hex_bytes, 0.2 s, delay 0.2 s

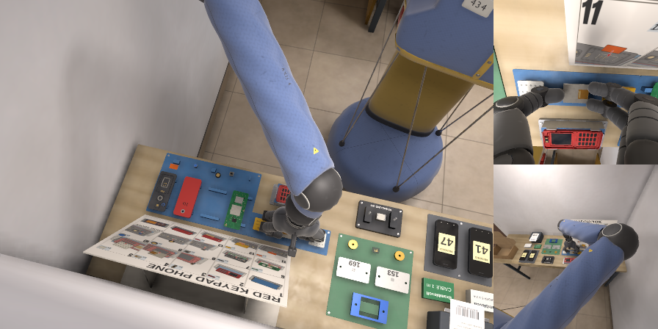R 92 1000 213, -2 100 1, -97 -2 25, 36, tips 0 -30 159, 15 29 160, -15 29 160. Base. Camera 1012, -2 92 38, 100 3 0

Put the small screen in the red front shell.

7F680178A80480C800DD1800800800800800800800800800800800800
